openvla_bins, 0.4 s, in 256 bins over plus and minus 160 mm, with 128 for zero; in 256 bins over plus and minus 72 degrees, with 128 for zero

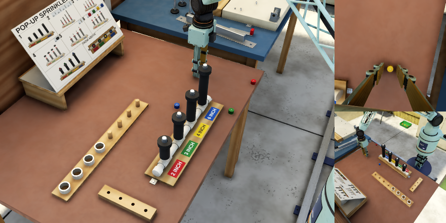R 149 -198 1773, 0 72 69, 47 -61 64, 49. Camera 1109, 0 -72 -69

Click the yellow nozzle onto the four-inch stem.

128 128 128 128 128 128 17
